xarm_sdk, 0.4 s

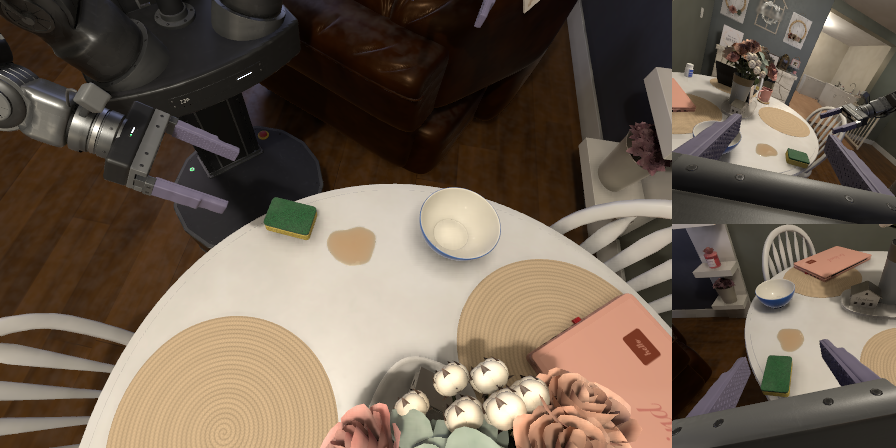R 464 -91 954, 51 66 -55, 83 -55 10, 93. L 414 373 1038, 56 -82 -10, -81 -57 16, 110. Camera 804 -106 1395, -37 23 -90, 54 84 0
right.set_servo_cartesian([463.8, -91.5, 953.8, 169.7, -55.9, 64.8])
right.set_gripper_position(719)
left.set_servo_cartesian([413.8, 372.6, 1037.8, 122.4, -79.1, 2.4])
left.set_gripper_position(850)

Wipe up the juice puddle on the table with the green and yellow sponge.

right.set_servo_cartesian([469.7, -56.1, 887.2, 177.8, -43.7, 50.1])
left.set_servo_cartesian([413.6, 372.3, 1038.1, 122.5, -79.1, 2.3])
